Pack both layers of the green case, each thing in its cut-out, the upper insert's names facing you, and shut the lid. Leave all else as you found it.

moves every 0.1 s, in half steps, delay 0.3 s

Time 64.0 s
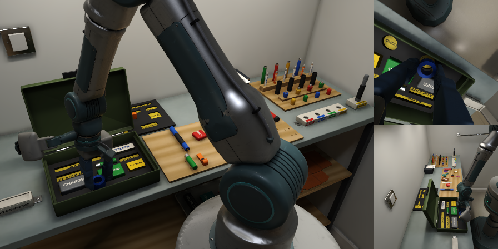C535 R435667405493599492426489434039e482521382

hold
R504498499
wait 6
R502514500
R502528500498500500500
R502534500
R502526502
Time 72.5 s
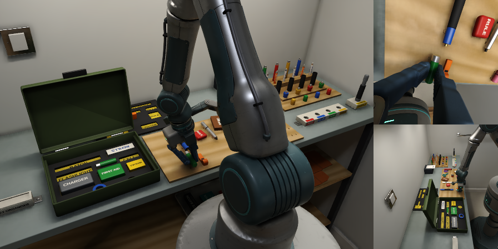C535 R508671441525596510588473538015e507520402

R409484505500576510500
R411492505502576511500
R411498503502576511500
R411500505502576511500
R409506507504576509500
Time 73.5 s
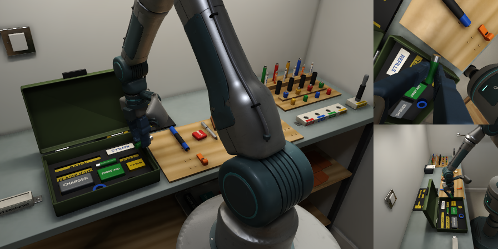C535 R467660443510599489568485428015e496523400

R500522500502508502500
hold
hold
R502498498
hold
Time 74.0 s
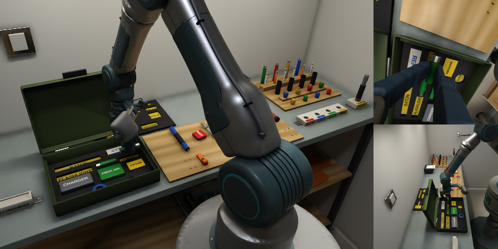C535 R456668445505599490546489412014e490529404

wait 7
R498510500500498498500
R496522499503498495500
R496528499503498495500
R498524500
R502518498
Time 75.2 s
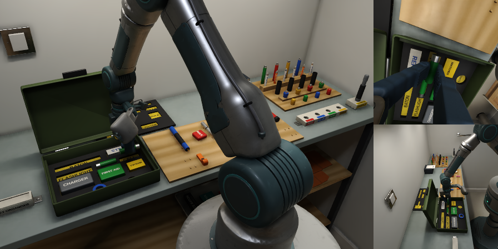C535 R456670445506599490546489412014e490530404

R502512498
R502506498
R502502500500500500510
hold
hold
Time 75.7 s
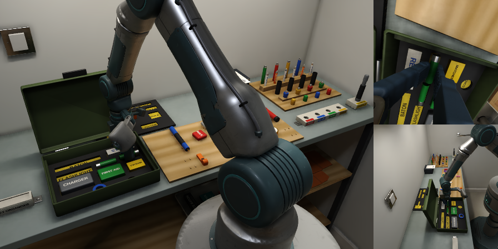C535 R455675445508599492546489412014e486534406

hold
hold
R500500502500500500494
hold
R500498502
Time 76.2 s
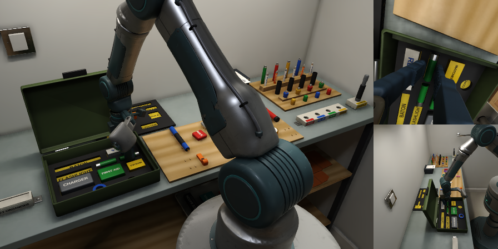C535 R456675444508599491546489412023e486534406

hold
hold
hold
hold
hold
hold
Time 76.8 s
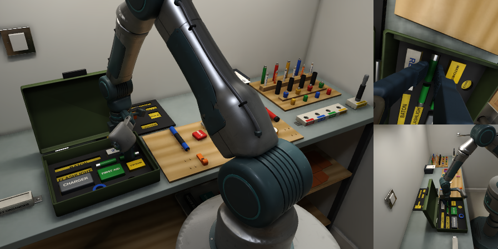C535 R455676445508599491546489412017e486534406

hold
R504472499500502500500
R512446503500506500509
R537422516502514502500
R569422531500524502500
R600440548500532500500
R616464560500536500500
R623486563500540500500
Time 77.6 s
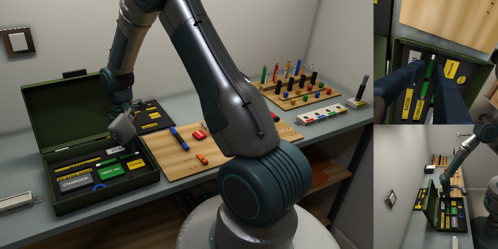C535 R458667446507599491542489410026e491529404

R623492563500542500500
R624498561500544500500
R626498562500546500500
R626500562500548498500
R623498563500550498500
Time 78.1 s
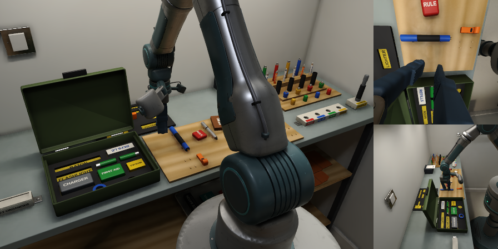C535 R485658460503599489512489401026e509524408

R622498563502550498500
R623498563502550500500
R623498563502548500500
R623498563500548498500
R622498563502548498500
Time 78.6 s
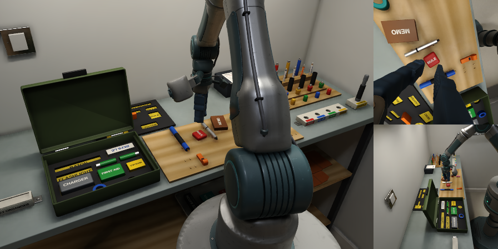C535 R516658477498599488471488405026e526527416

R620498562502546498500
R622498561502544498500
R622498563502542498500
R622500563502538498500
R616506560502536498500
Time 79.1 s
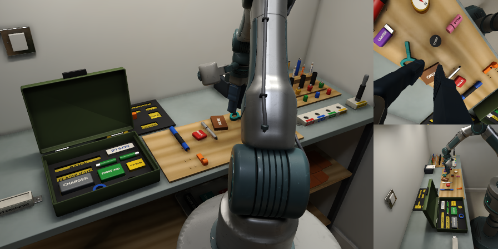C535 R547658493493599491434488425026e543535424

R601516552502530498500
R581526542502522498500
R548534525502514498500
R519536508
R500522500502502498500
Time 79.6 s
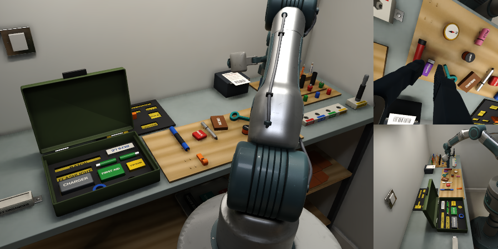C535 R576660509490599494414488451026e559551432

R497506497
hold
hold
hold
hold
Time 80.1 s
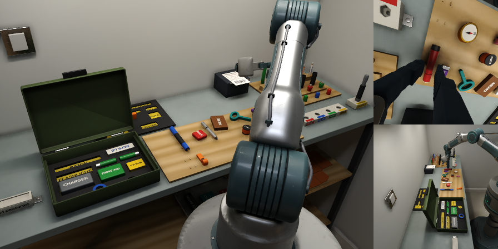C535 R583667513490599495411489457026e563558435

hold
R495496497
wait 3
R499512496
R499524496498500500500
R498532498
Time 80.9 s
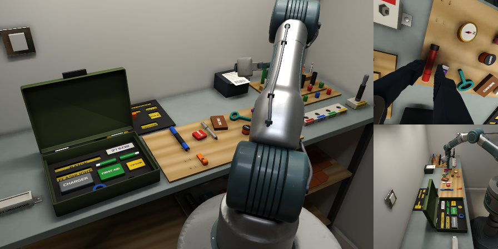C535 R582667512490599495411489457026e563558434

R500526500
R502518498
R503512497
R502506498
hold
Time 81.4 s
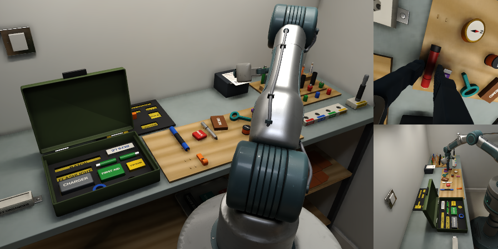C535 R582673512490599494411489457026e563562436

R498498498
hold
R498496498502500500487
hold
hold
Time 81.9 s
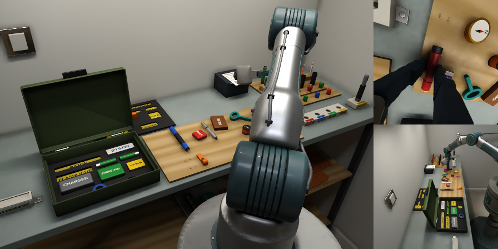C535 R583675513490599494411489457026e564563437

R499498496
hold
R499498496500500500496
hold
hold
R498474498
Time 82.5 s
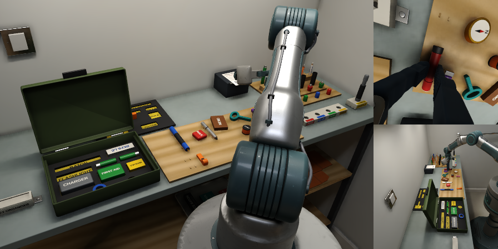C535 R583675513490599495411489457016e564563436

R493450494500498500500
R469424483500490500500
R440422465500484500500
R410436452500478500500
R394460442498476500500
R384482438498474500500
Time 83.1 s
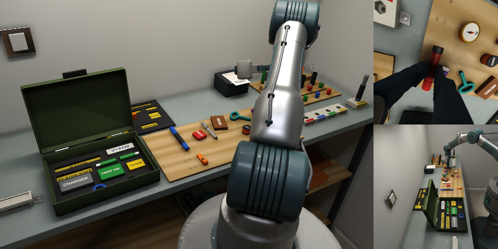C535 R581668511490599495412489454016e562557434

R383492436498472500500
R381496436500470502500
R381498436500468502500
R383498436500468502500
R383498436498466502500
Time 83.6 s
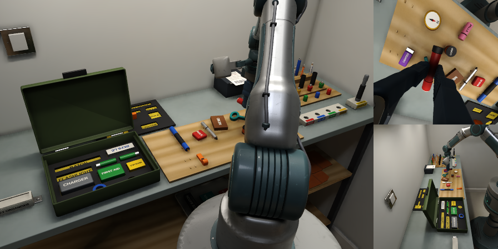C535 R555659498493599493423490437016e548538426

R383496436498466502500
R382496438500464502500
R382496438500464502500
R383496436500464502500
R383496436500464502500
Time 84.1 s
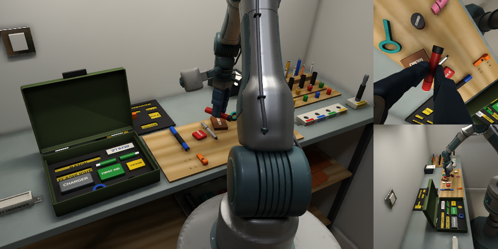C535 R526659482494599491444489418016e532529419

R381498436500464502500
R380498438500464502500
R380498438500464502500
R382496438498464502500
R382496438498464502500
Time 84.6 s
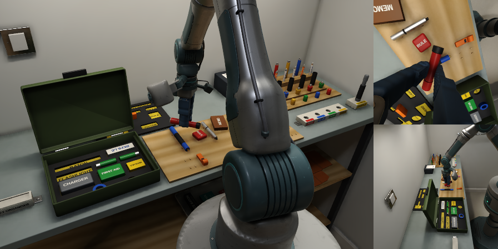C535 R497659467497599490473489404016e516524411

R382498438500466502500
R382498438500468502500
R382498438500468502500
R382496438500468502500
R382498438500470502500
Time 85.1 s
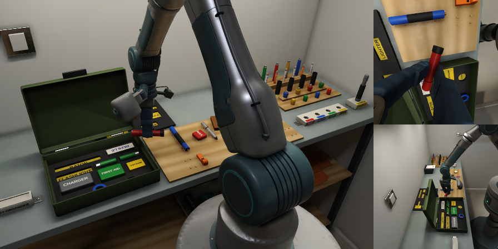C535 R468658451501599489504489401016e500523403

R384498438500472502500
R384502440498474502500
R387506443500476502500
R404518451500480502500
R427526460500486502500
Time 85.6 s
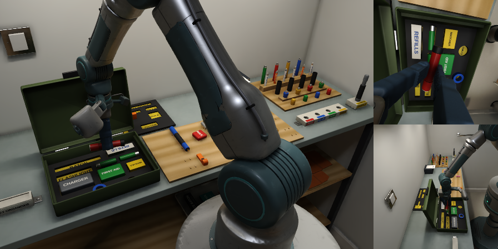C535 R438659436504599490530489405016e485527395

R460532477498492502500
R483532492500496502500
R500520502
R504506501
hold
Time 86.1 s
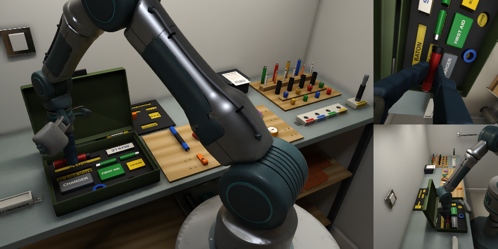C535 R417664424506599490545488411016e471535391

hold
hold
hold
hold
R506498501
hold
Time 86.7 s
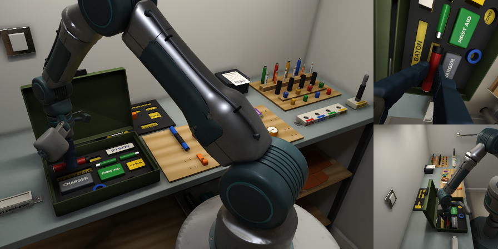C535 R417667424505599490545489411016e470536392

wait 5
R504512501
R502528500500498500500
R502534498
R502526498
R504518499
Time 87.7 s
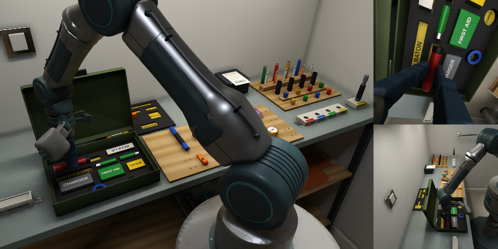C535 R417668425505599490545489411016e470537392

R504514499
R502508498
R502502498500500502510
R502498498500500502503
hold
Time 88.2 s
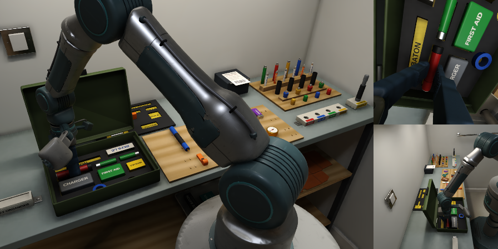C535 R417675425505599490546489412016e467541394

hold
hold
hold
hold
hold
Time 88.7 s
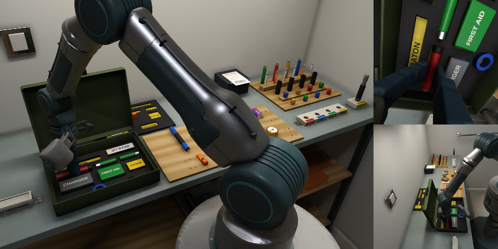C535 R417676425504599490546489412019e467541394

hold
hold
R502492500
R502474500500498500500
R508450502500494500505
R533428507500482500500
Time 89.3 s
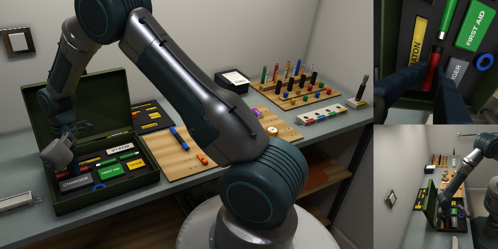C535 R417676425504599490546489412019e467541394

R566422516498468498500
R598436527498456498500
R617462535497448497500
R627482539497442495500
R628494544497440493500
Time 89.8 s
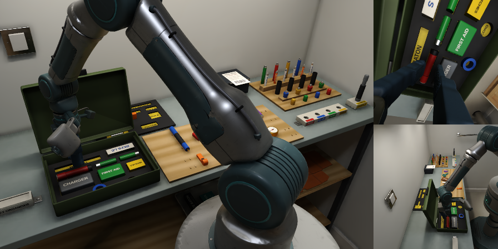C535 R423664427506599490556489418024e474533392

R626498550499436494500
R625498555499434494500
R621496565501434494500
R617498572501434494500
R612500577502436492500
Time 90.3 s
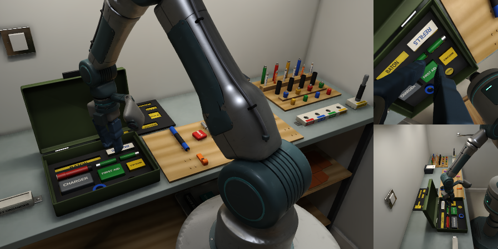C535 R452659437512599492588486455024e489524395

R607500584502438492500
R604502586503442495500
R598506585503448495500
R585518573503458495500
R565528559503468497500
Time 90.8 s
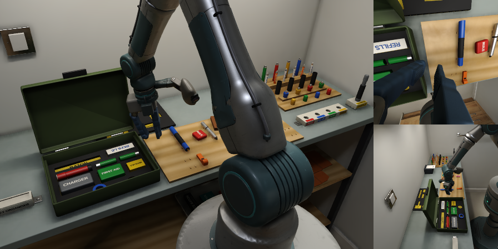C535 R480659455518598500598482509024e501522402

R538536535503480497500
R516534514502490498500
R500524500502496498500
hold
hold
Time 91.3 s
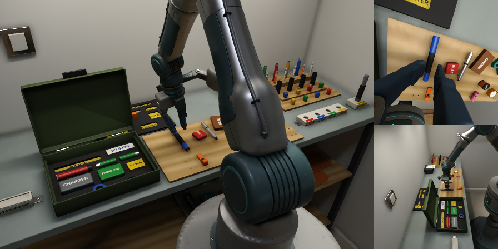C535 R499664472518598507589480541024e509526411

hold
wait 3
R498498498
hold
hold
hold
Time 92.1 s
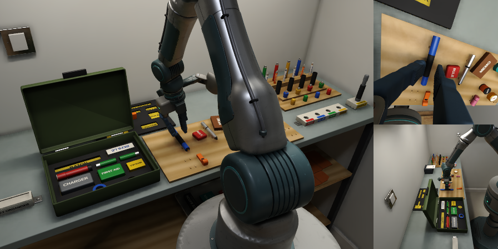C535 R499667472519598508588479542024e508528413

R500512498
R500526498
R500532498
R500526498
R499518496
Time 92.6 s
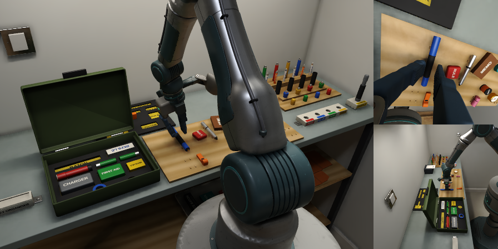C535 R499669472519598508588479542024e508528413

R499512496
R498506498
R498504498
hold
hold
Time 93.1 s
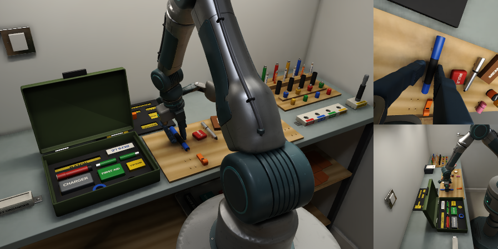C535 R499675472519598508588479542024e507532416

R500498498502500500486
hold
hold
R500496498500500500494
hold
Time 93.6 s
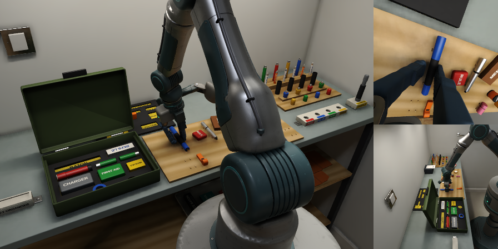C535 R498675472519598509588479542017e506533417

hold
R500498498500500500504
R500494498
R500476498500502500500
R497454495500506502500
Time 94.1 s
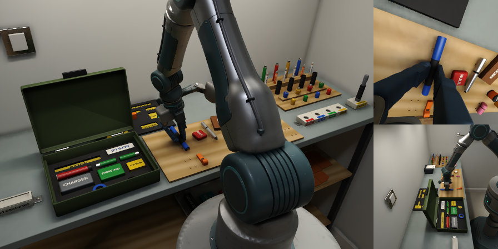C535 R498675472519598509588479542014e506532417

R478432481499518504500
R453424461499530506500
R427438441499544506500
R409464429496552507500
R397486425496558509500
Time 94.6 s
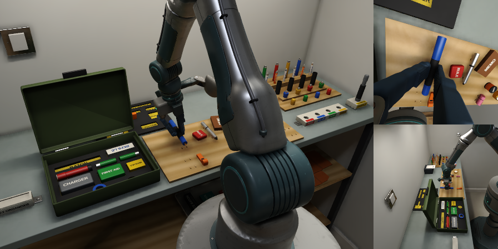C535 R496666470518598507592481535014e507528412

R391494426497562512500
R388498431499564512500
R387498437501566513500
R383500446501566513500
R379500454504568511500
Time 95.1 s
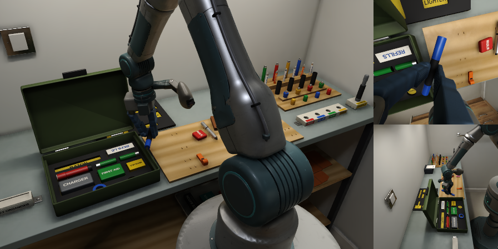C535 R472659453513599500598487488014e499523402

R377500461504566511500
R376500467506562511500
R377504474506556509500
R382510477505552507500
R399520483505542507500
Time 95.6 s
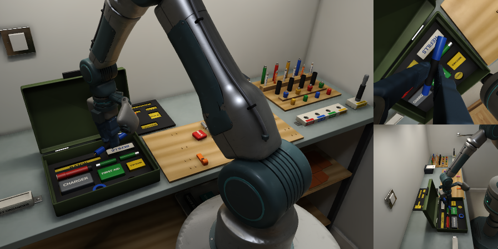C535 R442659441504600498577496436014e487525396

R425528486505532507500
R459534491503518505500
R484532497502510502500
R500522502
hold
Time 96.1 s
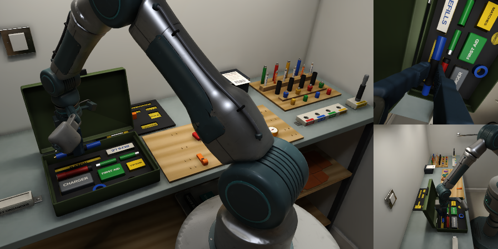C535 R418664436500600502548502412014e474533393

hold
hold
R502496498
hold
R504496499
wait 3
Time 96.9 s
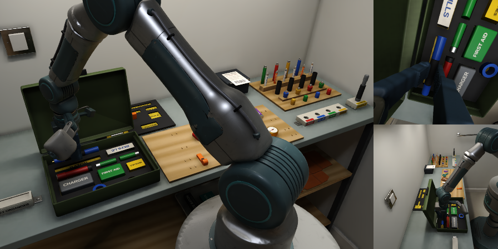C535 R417668436500600503546502411014e471536394

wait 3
R502510502
R501522504
R503528505
R502524502
R502518498502500502500
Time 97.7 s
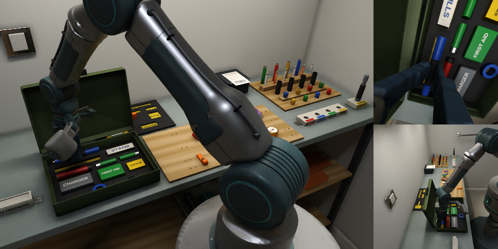C535 R417669436500600503546502411014e471537394

R502512498
R504506499
R502502500500500500510
R502498498500500500503
hold
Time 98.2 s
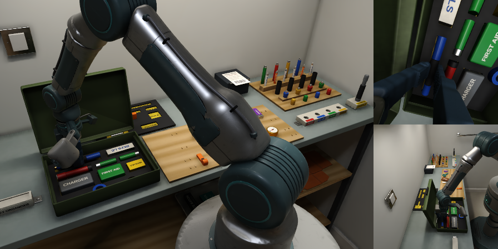C535 R417675437499600503546503411014e469540396

hold
hold
R502498500
hold
hold
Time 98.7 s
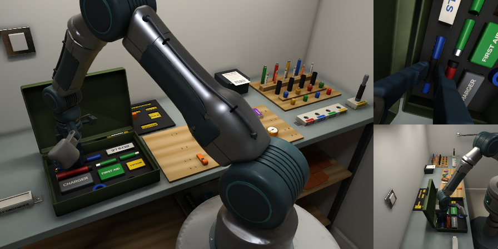C535 R417676437499600503546503411017e469540396

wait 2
R502474498
R506448499500502500520
R525422505500506500500
R550418513500512500500
R584434526498518500500
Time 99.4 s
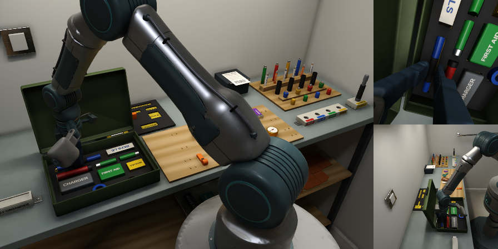C535 R416673437499600503546503411017e469540396

R609460534498524500500
R625484539498530500500
R627492537500532500500
R629496538500532498500
R629498538500534498500
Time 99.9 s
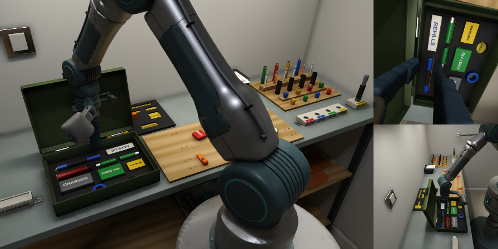C535 R434658443499600502533502406037e482527394

R629500540498536498500
R629498540498538500500
R629498540498538498500
R629498538500540498500
R627498539500540498500
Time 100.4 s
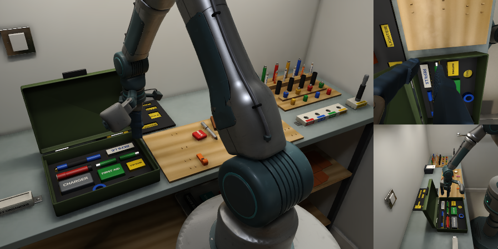C535 R466658453500600501503501400037e498521399

R627498539500538500500
R627498539500538498500
R627498537500538498500
R625498537500538498500
R625498539500536498500
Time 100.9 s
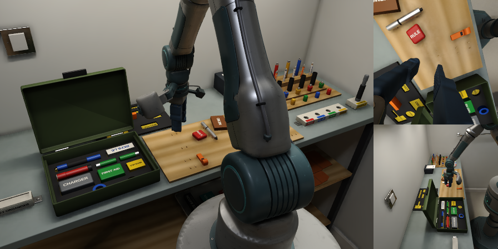C535 R497658463500600500470500405037e514519404

R627498539500534498500
R627498539500532498500
R625502539500530500500
R617508537500528500500
R602518532500522498500
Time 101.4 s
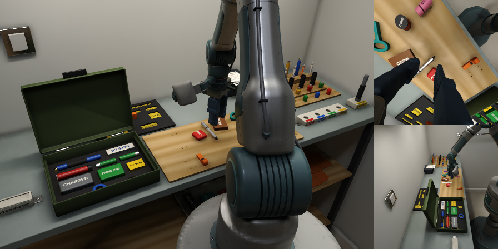C535 R529658473500600500442500419037e530521410

R579526523501516496500
R545534512500510498500
R516532503500506498500
R500520500
R498506500
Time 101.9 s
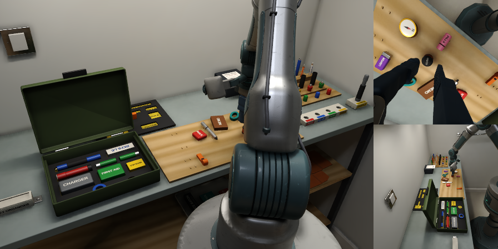C535 R554663481499600499427499432037e544527416

hold
hold
hold
hold
hold
R495498497
